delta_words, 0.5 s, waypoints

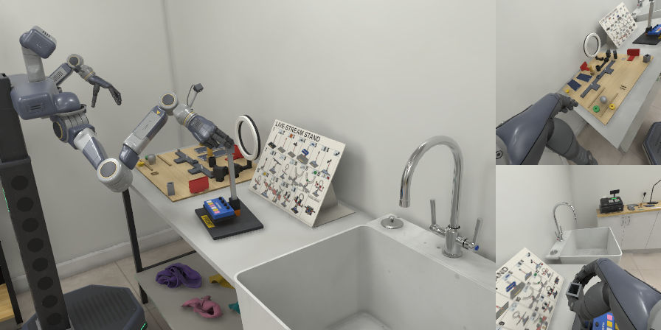R -109 537 1633, 66 71 25, 36 -1 -93, 21, tips 16 28 124, 23 64 125, 7 64 125, -10 43 56, -22 42 51. L -707 535 2333, 1 98 -17, -100 0 -10, 96, tips 15 12 123, 21 -106 124, 4 -106 125, -12 -107 122, -28 -104 102. Base. Camera 828, -3 36 93, 100 8 0

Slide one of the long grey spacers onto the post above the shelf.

R down 13 near 1 close 14t501515496i500493498m499493497r500499500l500500500 L right 0 B500501499
